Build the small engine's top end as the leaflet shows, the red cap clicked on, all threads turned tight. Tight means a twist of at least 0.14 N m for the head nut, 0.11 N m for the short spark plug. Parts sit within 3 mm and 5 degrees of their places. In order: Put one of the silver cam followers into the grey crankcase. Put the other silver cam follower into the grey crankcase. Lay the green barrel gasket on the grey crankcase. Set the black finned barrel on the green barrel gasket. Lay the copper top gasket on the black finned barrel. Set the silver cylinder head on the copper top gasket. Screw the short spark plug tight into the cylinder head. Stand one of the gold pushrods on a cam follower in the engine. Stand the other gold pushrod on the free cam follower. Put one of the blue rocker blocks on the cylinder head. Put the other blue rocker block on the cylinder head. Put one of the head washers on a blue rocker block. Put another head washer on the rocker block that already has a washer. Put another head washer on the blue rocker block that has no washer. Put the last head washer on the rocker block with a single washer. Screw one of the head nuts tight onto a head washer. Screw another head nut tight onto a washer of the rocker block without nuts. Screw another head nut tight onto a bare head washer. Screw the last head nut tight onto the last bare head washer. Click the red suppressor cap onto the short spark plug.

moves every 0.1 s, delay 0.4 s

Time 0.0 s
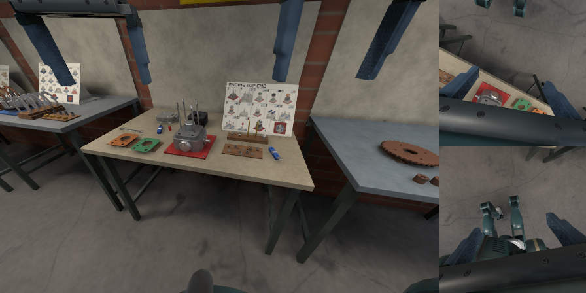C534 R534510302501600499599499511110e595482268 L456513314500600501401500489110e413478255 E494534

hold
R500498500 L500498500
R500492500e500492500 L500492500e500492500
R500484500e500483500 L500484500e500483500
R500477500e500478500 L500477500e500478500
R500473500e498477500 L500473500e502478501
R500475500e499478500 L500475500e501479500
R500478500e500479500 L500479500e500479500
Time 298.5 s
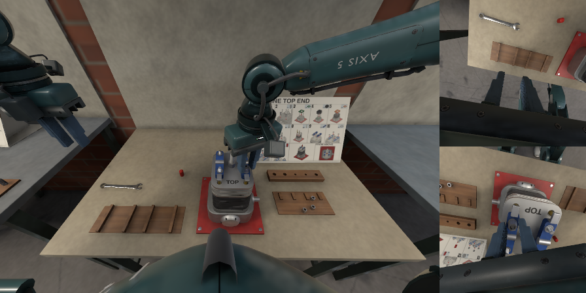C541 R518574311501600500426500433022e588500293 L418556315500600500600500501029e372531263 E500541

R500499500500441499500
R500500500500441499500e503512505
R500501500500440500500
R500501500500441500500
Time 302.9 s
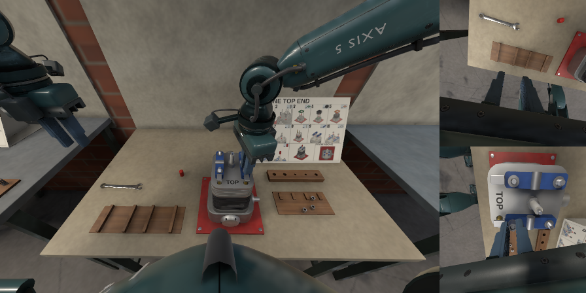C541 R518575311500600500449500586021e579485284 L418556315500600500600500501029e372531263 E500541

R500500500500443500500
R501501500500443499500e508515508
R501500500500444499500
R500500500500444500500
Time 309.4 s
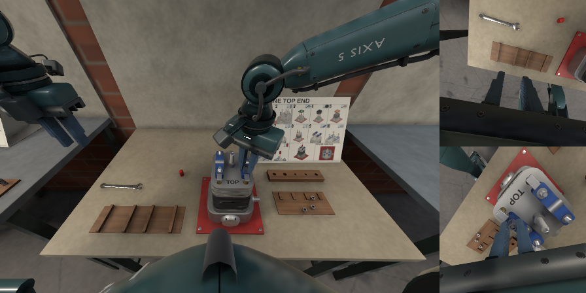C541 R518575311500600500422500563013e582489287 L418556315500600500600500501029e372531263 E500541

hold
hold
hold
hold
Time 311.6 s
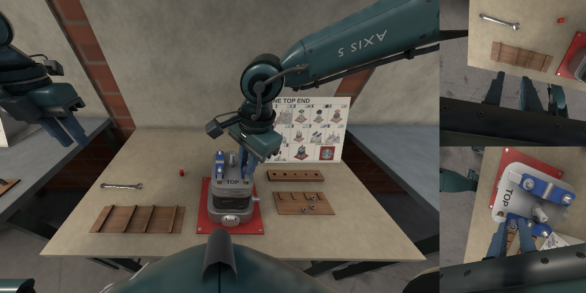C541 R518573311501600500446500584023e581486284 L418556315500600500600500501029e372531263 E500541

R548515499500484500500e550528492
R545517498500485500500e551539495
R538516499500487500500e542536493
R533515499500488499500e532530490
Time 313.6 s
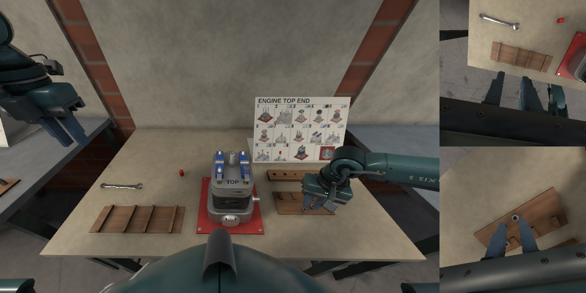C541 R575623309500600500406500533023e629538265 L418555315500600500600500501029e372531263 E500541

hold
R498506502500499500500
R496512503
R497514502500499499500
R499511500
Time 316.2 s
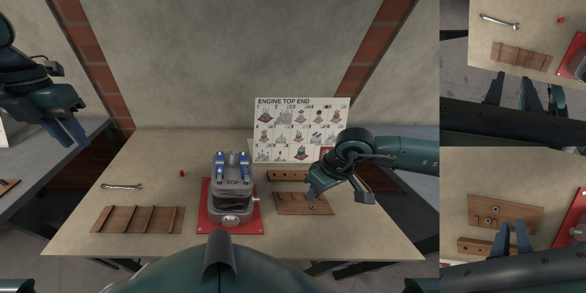C541 R571604311500600501415500447013e629533265 L418556315500600500600500501029e372531263 E500541

R472480507500458500500
R472479507500458500500e483486521
R471479507500458500500e481485521
R471479507500459500500e481487520
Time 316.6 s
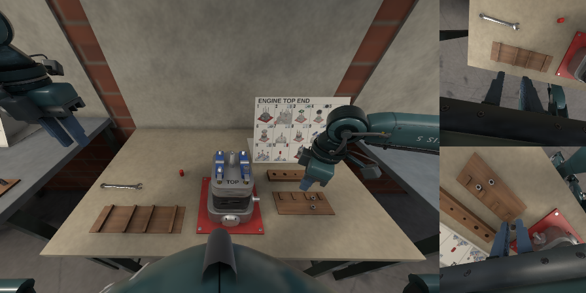C541 R560594313500600500462500407013e623527274 L418555315500600500600500501029e372531263 E500541

R472480507500459500500e480490519
R472480507500458500500e480490518
R472480507500458500500e478491518
R472480506500458500500e478492517
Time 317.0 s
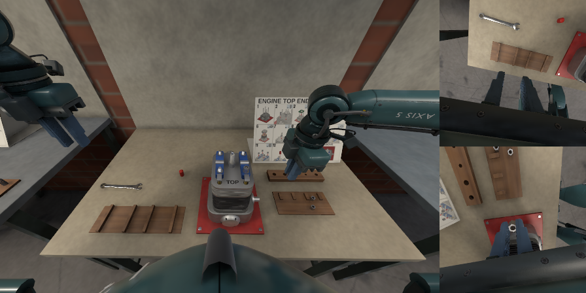C541 R546584316500600500530500405013e615521283 L418556315500600500600500501029e372531263 E500541

R472480506500458500500e477492516
R472480507500458500500
R472480507500458500500
R472480506500458500500
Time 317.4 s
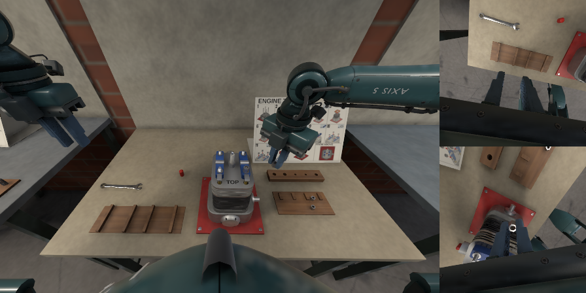C541 R536576319500600500575500434013e606517291 L418556315500600500600500501029e372531263 E500541

R472479506501458500500
R472479507501458500500
R472480507500458500500e473493510
R472481506500459500500
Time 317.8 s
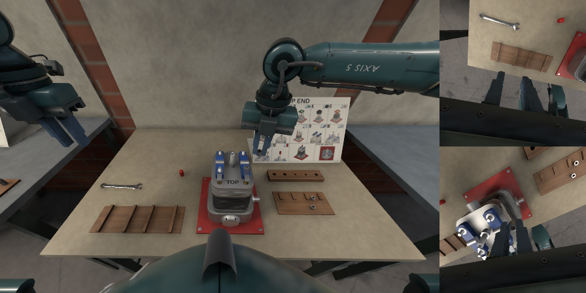C541 R524568322500600499600500490013e595515297 L418556315500600500600500501029e372531263 E500541

R472482506501459500500
R473488506501462500500
R477502506500474500500
R482516505500486500500
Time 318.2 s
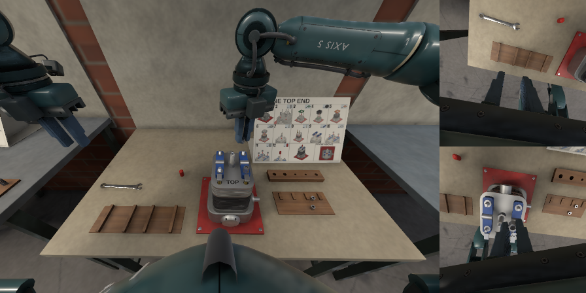C541 R512559324500600499587501550013e583513302 L418556315500600500600500501029e372531263 E500541

R490524503
R497526501
R500517500500500501500
hold
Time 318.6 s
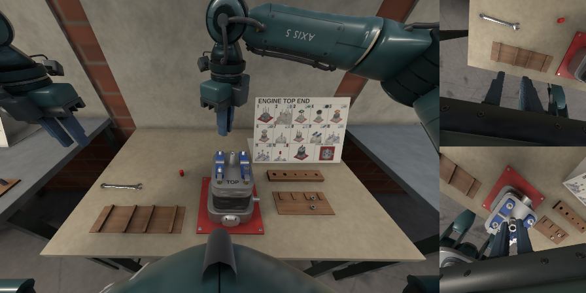C541 R502559327500600499560500580013e573515306 L418556315500600500600500501029e372531263 E500541

hold
hold
R499507500501500499500
R498514500
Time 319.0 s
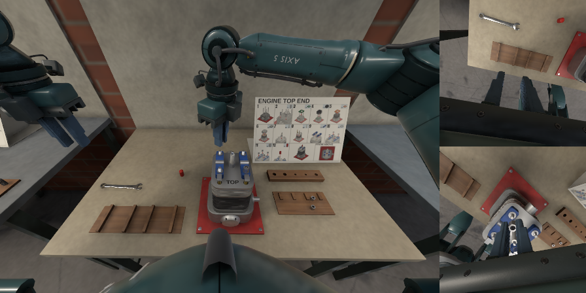C541 R501566327499600499559501580013e573519307 L418556315500600500600500501029e372531263 E500541

R498515499
R500511500
R501508500
R500507500
hold
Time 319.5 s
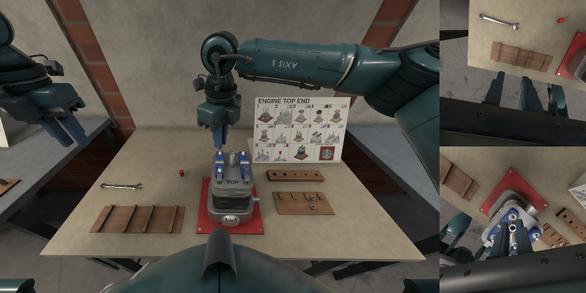C541 R500570327500600500559500580013e573520308 L418556315500600500600500501029e372531263 E500541

hold
R500500500
hold
R500500500500504500500
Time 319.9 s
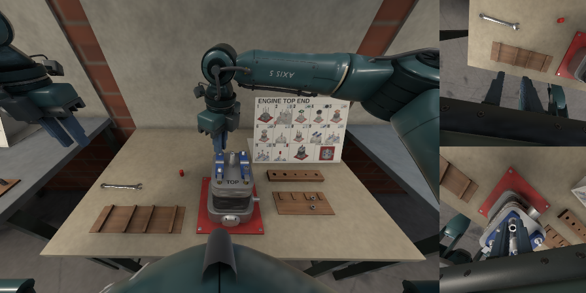C541 R500573327500600500559500580013e573522308 L418556315500600500600500501029e372531263 E500541

R500500500500523500500e500493498
R500500500500545500500
R500499500500556501500
R500499500500558501500
R500499500500558501500e500490497
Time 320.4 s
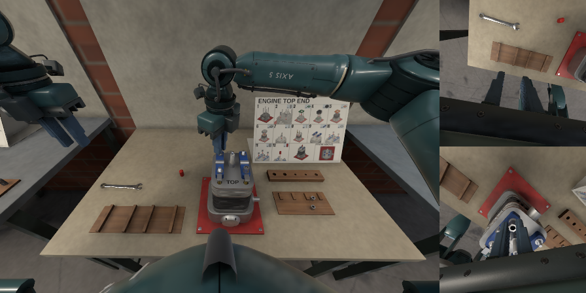C541 R500573327500600500564500577013e573521308 L418556315500600500600500501029e372531263 E500541

R500499500500557501500
R500499500500557501500e499488496
R500499500500558501500
R500499500500558500500
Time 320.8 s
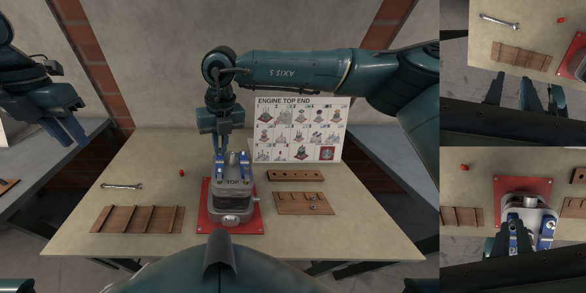C541 R501574327500600500600500496013e573517307 L418556315500600500600500501029e372531263 E500541

R500499500500558501500e497488496
R500499500500558501500
R500499500500558501500
R500499500500558500500e496486494
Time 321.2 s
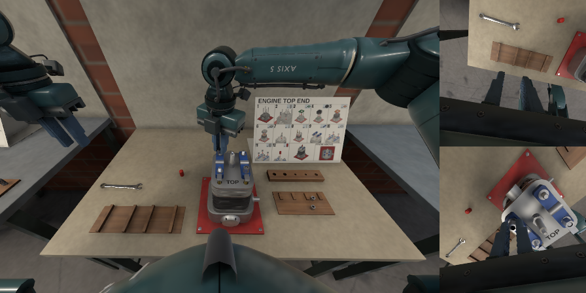C541 R501574327500600500571500429013e572513305 L418556315500600500600500501029e372531263 E500541

R500499500500558500500
R499499500500557501500
R499499500500557501500e495485493
R499499500500558501500
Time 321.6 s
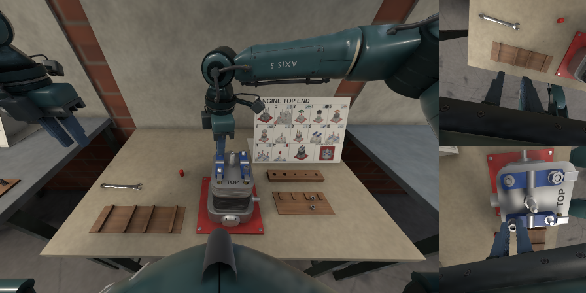C541 R501574327500600500493500400013e571508303 L418556315500600500600500501029e372531263 E500541

R499499500500558500500
R499499500500558500500
R499499500500558501500e491483490
R499499500500558501500
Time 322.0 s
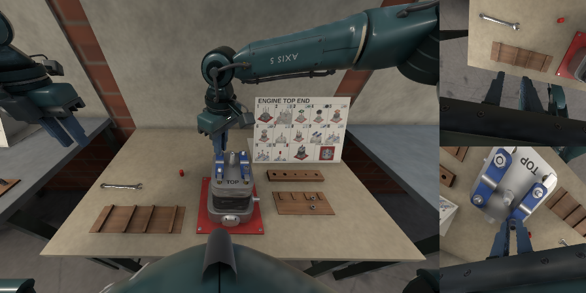C541 R501574327500600500421500439013e569502300 L418556315500600500600500501029e372531263 E500541

R499499500500557501500
R499498500500557501500
R499498500500558501500
R499498500500558500500
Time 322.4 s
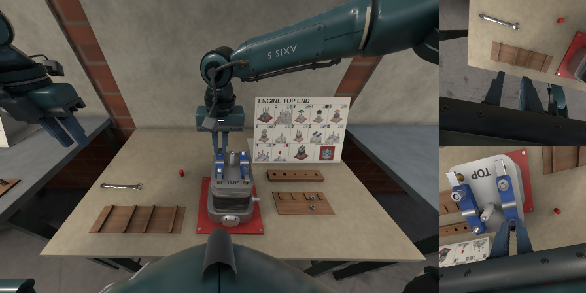C541 R501574327500600500405500530013e565495296 L418556315500600500600500501029e372531263 E500541

R499498500500554500500
R499498500500534501500
hold
R499498500500502500500
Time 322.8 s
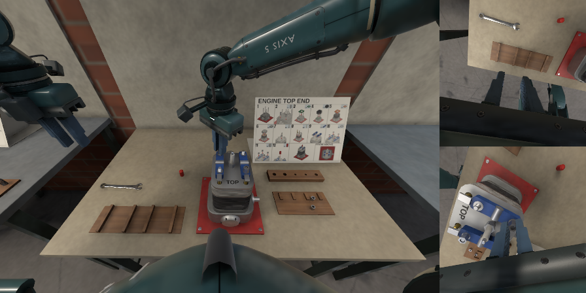C541 R501574327500600500460500592013e560489292 L418556315500600500600500501029e372531263 E500541

hold
hold
R500500500500500500500
hold
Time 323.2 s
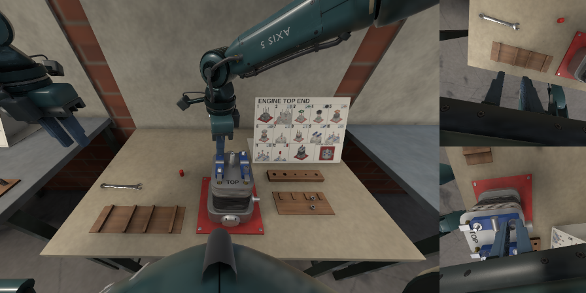C541 R501574327500600500489500599013e558487290 L418556315500600500600500501029e372531263 E500541

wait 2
R499499500500475500510
R499499500500450500509
R501499500500441500500
R501500500500441500500
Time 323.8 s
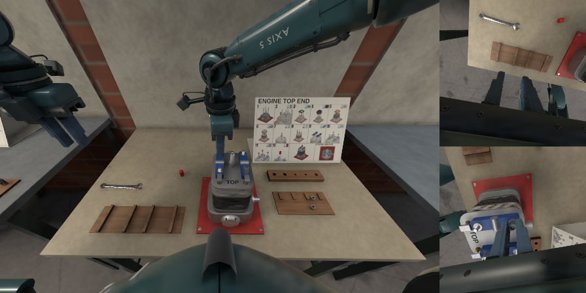C541 R501574327501600500487500599013e558487290 L418556315500600500600500501029e372531263 E500541

R500500500501441499500
R500501500501441499500
R500501500500441499500
R501500500500441499500e508514508
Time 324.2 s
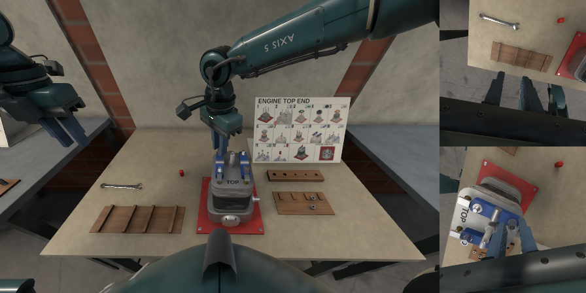C541 R501574327500600500422500563022e564493295 L418556315500600500600500501029e372531263 E500541

R500500500500441500500
R500500499500441500500
R500500500500441499500
R500500500500441499500e504512506
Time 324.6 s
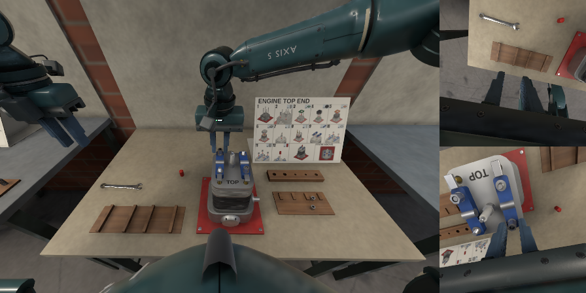C541 R501574327500600500402500481022e568500299 L418556315500600500600500501029e372531263 E500541

R500501500500441500500
R500500500500441500500
R500500500500441499500
R500500500501441499500e502510504
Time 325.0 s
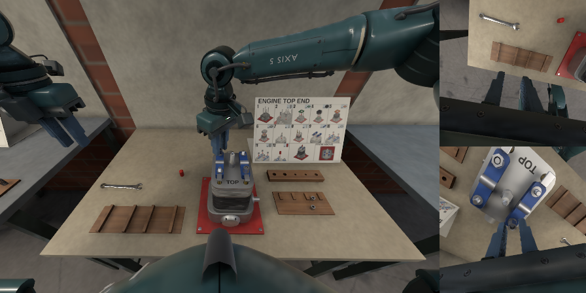C541 R500574327500600500451500413022e571506303 L418556315500600500600500501029e372531263 E500541

R500501500500441500500
R500501500500441500500
R501500501500441499500
R500500500500441499500e501508502
